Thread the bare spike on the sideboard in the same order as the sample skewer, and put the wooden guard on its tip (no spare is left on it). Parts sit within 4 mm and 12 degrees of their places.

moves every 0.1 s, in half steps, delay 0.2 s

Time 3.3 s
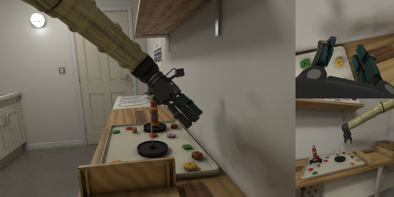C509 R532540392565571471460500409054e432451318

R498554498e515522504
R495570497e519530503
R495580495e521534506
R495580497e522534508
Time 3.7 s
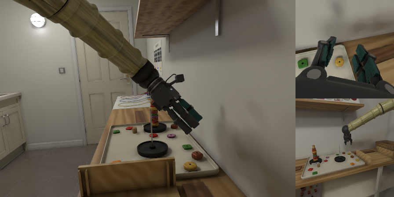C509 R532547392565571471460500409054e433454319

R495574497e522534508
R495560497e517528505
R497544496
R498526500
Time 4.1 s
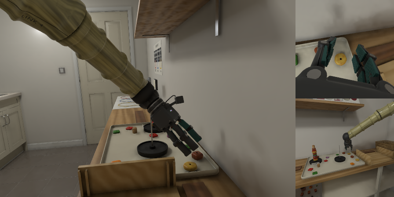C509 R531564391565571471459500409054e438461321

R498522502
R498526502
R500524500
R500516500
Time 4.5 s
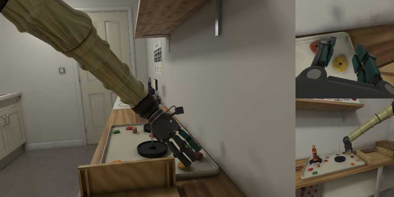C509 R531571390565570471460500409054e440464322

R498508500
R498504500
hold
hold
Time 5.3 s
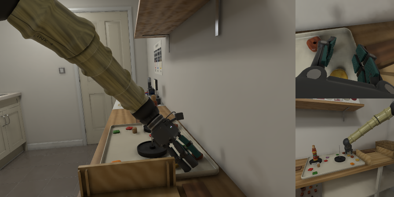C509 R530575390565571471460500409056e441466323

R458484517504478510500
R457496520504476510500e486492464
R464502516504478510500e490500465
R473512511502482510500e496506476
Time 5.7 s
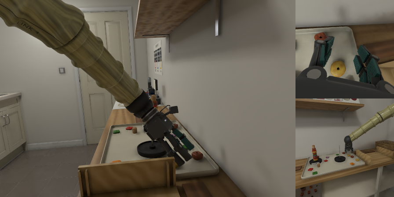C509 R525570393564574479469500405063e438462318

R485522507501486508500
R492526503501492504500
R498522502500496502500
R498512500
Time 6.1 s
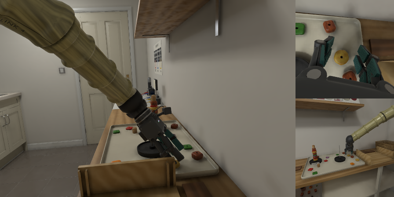C509 R519573395562578489483500402063e437463312

R498502500
hold
hold
R500500502500500500477
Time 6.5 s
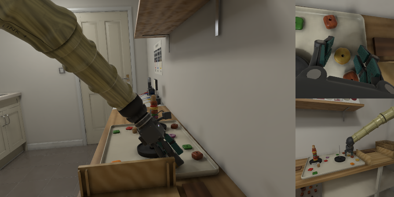C509 R518576395561579490484500401063e437464312

hold
hold
hold
R500500500500500500496
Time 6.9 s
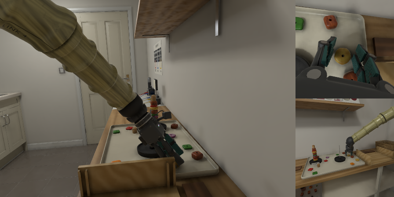C509 R519576395561579490484500401042e437464313

hold
R498496500
R496478501
R490454502e485480484
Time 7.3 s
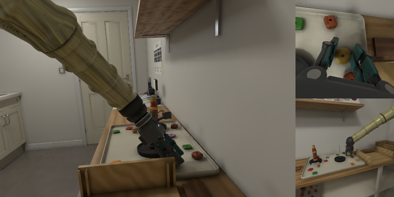C509 R519576395561579490484500401042e437464312

R476430504500496500500e474466476
R463416506500494500500e463452474
R450408515500488500500e458448471
R443410522500486500500e456450471
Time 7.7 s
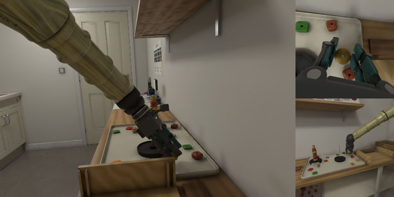C509 R516567396561579491486500401042e434459310

R440414529500484502500e457454477
R439420537500484502500e461458484
R443424548500484500500e469460499
R450430561498484500500e478464514
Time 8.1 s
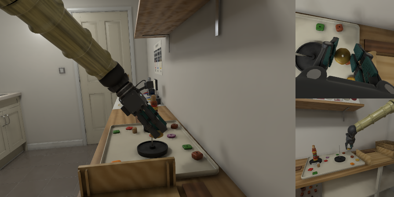C509 R504548400562578498496500400042e425448304

R463440577498484500500e490470534
R474456586500488502500e501478551
R489476577e507486554
R496490558e510494547
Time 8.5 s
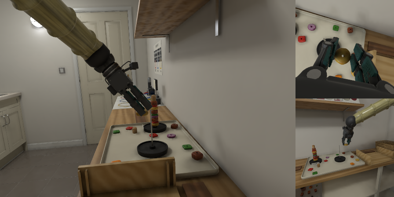C509 R493533413562578504508499400042e420441307

R501496530
hold
R500500500
R500500500500498500500
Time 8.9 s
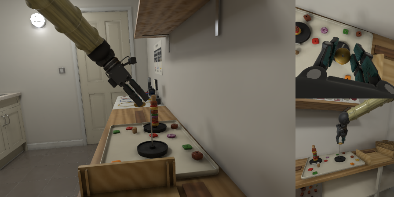C509 R492529425561579506510500400042e421438316

hold
hold
R514500502
R531500505
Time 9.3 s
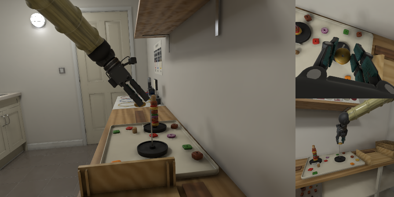C509 R492529425561579507511500401042e421439316

R540504507
R538506506
R525504504e511512506
R513504502e508510501
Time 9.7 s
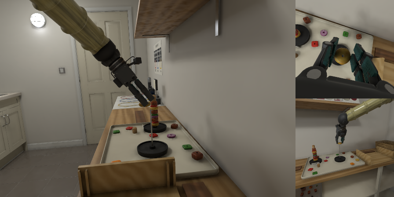C509 R498530426561579507511500401042e423440318

R506508501e506506501
R502510502e505504503
R498514502e505504503
R498518500e505506503
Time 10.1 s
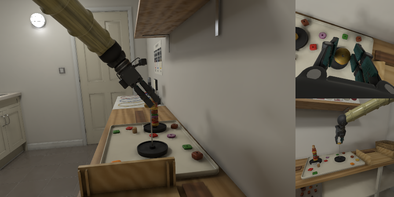C509 R502531426561579507511500401042e425442319

R500526500e509510505
R500536500e511514506
R498546500e514516508
R498554500e518520509
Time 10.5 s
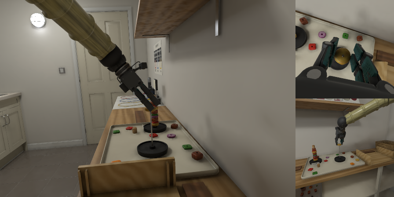C509 R502535427561579507511500401042e426443320

R500558500e520524511
R500564500e520526513
R498566500e521528515
R498564500e523528514
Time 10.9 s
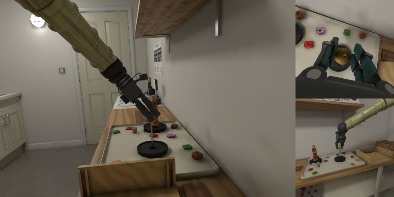C509 R502547426561579506511500401042e430448322

R498560500e522530510
R498556502
R498550500
R498540500
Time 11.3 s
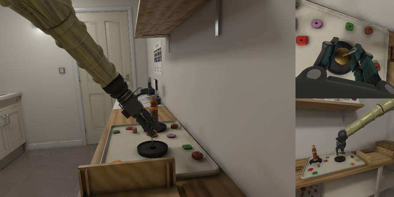C509 R502561426561579506511500401042e435454325

R498524500
R500510500500500500515
hold
R498500500
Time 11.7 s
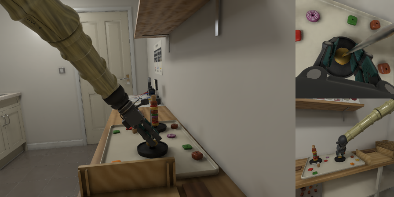C509 R502570427561579506511500401042e437457327

hold
hold
hold
R475490498e496494489
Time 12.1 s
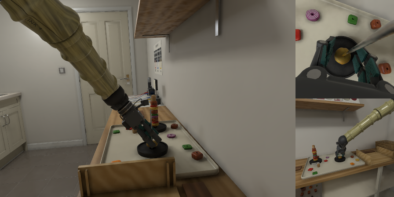C509 R501570426561579506511500401057e437458328

R447482499500500500494e487484486
R424474505500502500500e481472497
R412474517500506500500e480466516
R412480542500512500500e488468551
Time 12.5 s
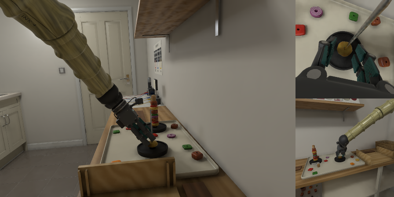C509 R494568426561579507511500401051e436456326

R424488566500516500500e496478584
R444496587498518500500e500490608
R460502598498520500500e502502619
R477502601500520500500e501510622
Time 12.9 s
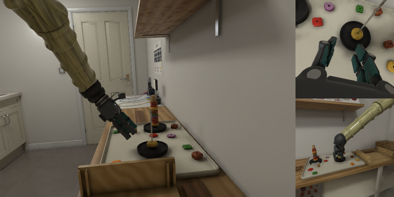C509 R476564437562578501502501400051e433450335

R487502604500520500500e498516618
R492506605500520500500e498524616
R496508606500520500500e495532614
R500508606500520500500e493536611
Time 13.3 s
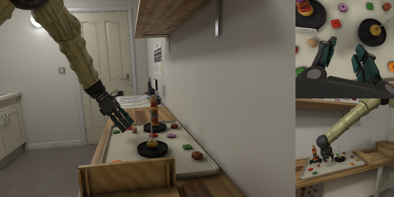C509 R472565459561579491486500401051e433451361

R502512603500518500500e490542605
R500516595500516500500e488544597
R500522583500512498500e486544586
R501528563502508498500e491540564
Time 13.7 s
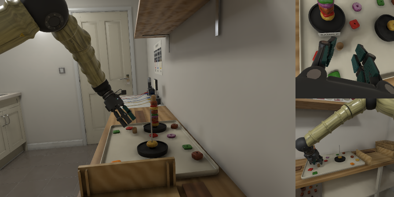C509 R472567482559579482471499404051e432460386

R501534542e496536545
R502532522502502500500e499526527
R499528508e502520514
R500514502
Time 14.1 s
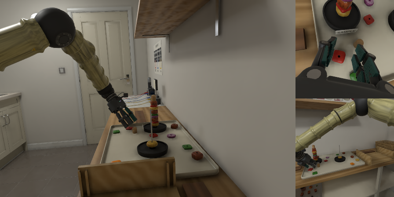C509 R472573494558579479466500406051e430469401

R500504500
hold
hold
R501498504
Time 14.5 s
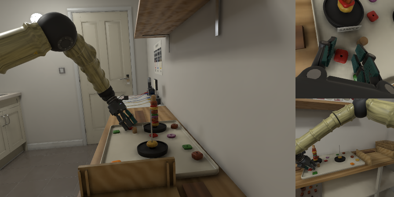C509 R472576495558579479466500406051e430471403

R501498506500500500482
hold
R500500502
hold
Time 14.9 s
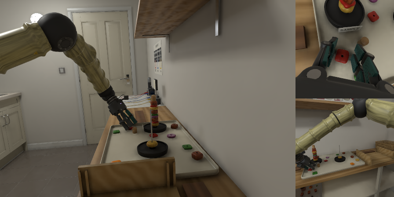C509 R472576496558579479466500406037e430472403

R500498500
R501480494
R504460485
R508442464500498500500e502460455
R513436443500496500500e509452432
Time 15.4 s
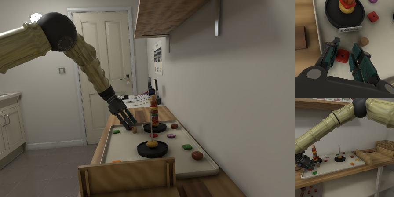C509 R472575495558579479466500406034e430471403

R520436426500492500500e507442413
R520438417500488500500e508444403
R520442415500482500500e506448393
R522446415500480500500e505454388
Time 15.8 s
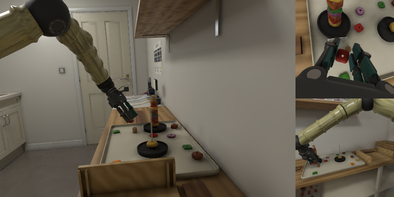C509 R475562484559579481469500405034e430460389

R524450413498480500500e503462386
R524452413498480500500e498466385
R525452412500478500500e494470381
R525452412500478502500e491478378
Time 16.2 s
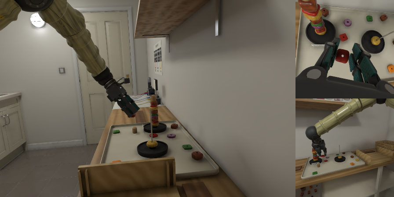C509 R480550465561579490483500401034e432450365

R527454410500480502500e489484378
R527456412500480500500e485490379
R528456414500482500500e482496385
R527458418498486500500e480500396
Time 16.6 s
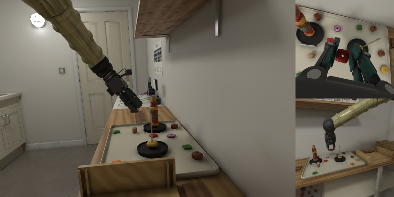C509 R485540446562579500500500400034e430444338

R521468433498492500500e482502422
R517478455
R510488478500500500500
hold
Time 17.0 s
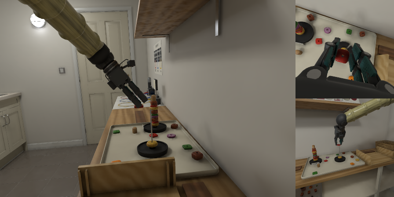C509 R491531428561579507511500401034e426444316

hold
hold
R514500502
R531500503
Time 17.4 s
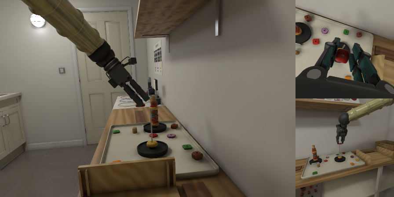C509 R492530426561579507511500401034e425444313

R538504506
R536506506e514514508
R525504504e513514504
R514504502
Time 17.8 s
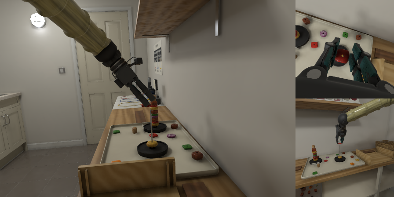C509 R498530426561579506511500401034e426445315

R504508501
R500512502
R500516500
R500518500
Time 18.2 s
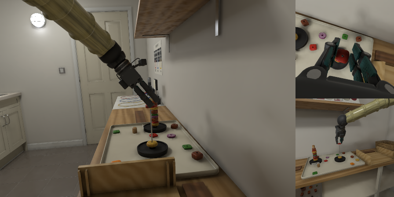C509 R501532426561579506510500401034e428447316

R500528500
R498540502e513518504
R498552500e517524505
R500560500e520526509
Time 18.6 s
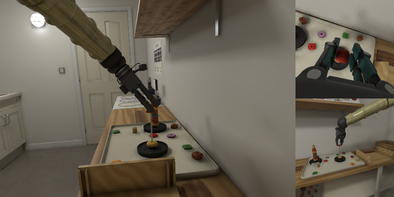C509 R501537426561579507511500401034e429448317

R500566500e520528511
R498570500e520528511
R498570500e520530513
R500564500e520530511
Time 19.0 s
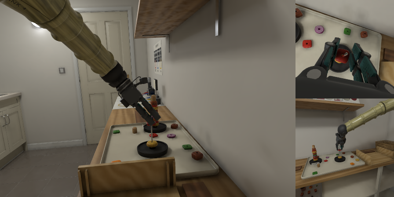C509 R501551426561579506510500401034e433454318

R498556500e518528509
R498544500
R498526500
R500510502500500500515
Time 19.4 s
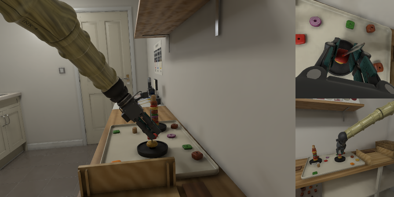C509 R501564426561579506511500401034e437460321

hold
R500502500
hold
hold
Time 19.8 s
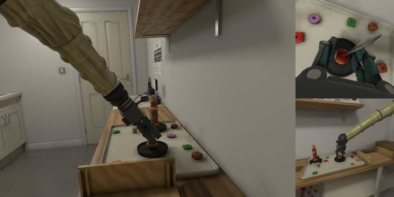C509 R501567427561579506511500401050e439462322

hold
R500472500
R504444501e485476486
R525422504e483474487
R550420508e487478496
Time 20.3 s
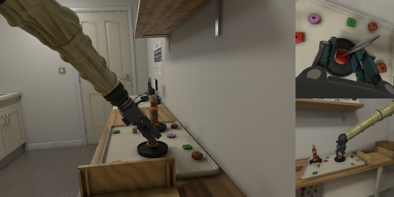C509 R502565426561579506511500401050e438461322

R573426512e493486507
R583436512e500498514
R592456504e511512516
R596482492502498500500e518526509
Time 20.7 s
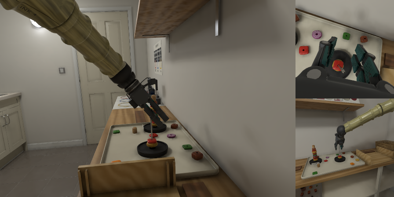C509 R511548428561579506511500401050e435456321

R584522467502492500500e517538483
R563554444500482498500e516550453
R545570431500474498500e511552433
R535576431502472498500e507556426
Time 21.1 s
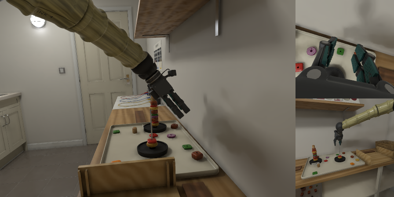C509 R531544426560579508513500401050e438461322

R524578441502472498500e507558432
R518576452502474500500e507556446
R511570470500478500500e506546464
R507560483500484500500e507538481
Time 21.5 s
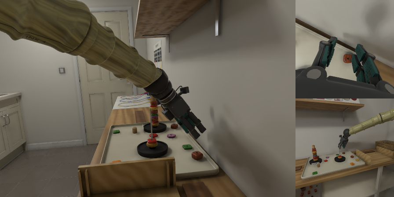C509 R539560412558579520532500405050e441473308

R503544493e507526493
R498532498
R498516502500498498500
R498504502
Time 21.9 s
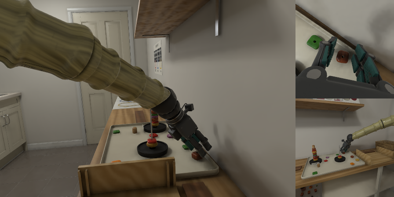C509 R541573407555579527543500410050e442482304

R498498500500500500500
hold
hold
hold
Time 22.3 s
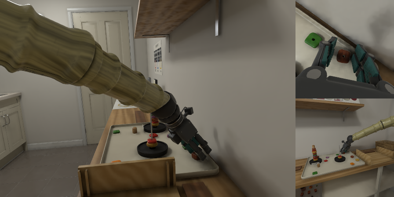C509 R541575407555579527544500410050e442482304

hold
R498498502
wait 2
R500500502
hold
R500500500
R500500498
R500498498500500500482
